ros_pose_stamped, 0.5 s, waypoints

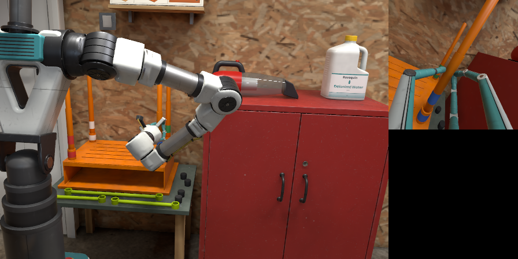R 557 -296 770, 99 -11 1, -11 -99 0, 13, tips 0 -28 198, 3 4 199, -3 4 199. Base. Camera -821 -520 1154, 96 6 -28, 7 -100 3
pose: {position: {x: 0.5571, y: -0.2960, z: 0.7701}, orientation: {x: 0.702, y: -0.039, z: 0.709, w: 0.042}}
gripper: {position: 0.0130}
thumb: {thumb_x: 0.0000, thumb_y: -0.0278, thumb_z: 0.1976}
index: {index_x: 0.0033, index_y: 0.0044, index_z: 0.1989}
middle: {middle_x: -0.0034, middle_y: 0.0043, middle_z: 0.1989}
base: {forward: 0.0000, left: 0.0000, turn_left: 0.000}

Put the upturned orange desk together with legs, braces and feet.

pose: {position: {x: 0.5566, y: -0.2960, z: 0.7554}, orientation: {x: 0.702, y: -0.039, z: 0.710, w: 0.042}}
gripper: {position: 0.0474}
thumb: {thumb_x: 0.0000, thumb_y: 0.0057, thumb_z: 0.1859}
index: {index_x: -0.0366, index_y: -0.0211, index_z: 0.1716}
middle: {middle_x: 0.0368, middle_y: -0.0210, middle_z: 0.1715}
